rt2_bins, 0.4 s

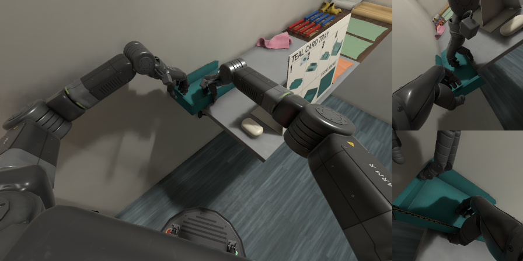R 640 102 816, 2 2 -100, 73 68 3, 57, tips 14 7 124, 21 77 125, 4 81 125, -13 77 122, -27 80 109. L 549 210 884, 1 0 -100, -82 57 -1, 26, tips 15 -26 124, 21 -68 125, 4 -67 125, -13 -68 122, -27 -70 109. Base. Head 14 52. Camera 97 19 1336, 54 15 -83, 24 -97 -2

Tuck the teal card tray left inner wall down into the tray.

0 128 128 128 128 128 128 103 128 128 128 128 128 128 128 128 128 128 128 128 128 128 128 125 131 127 128 128 128 183 128 128 128 128 128 128 128 128 128 128 128 128 128 128 128 128 128 128 128 128
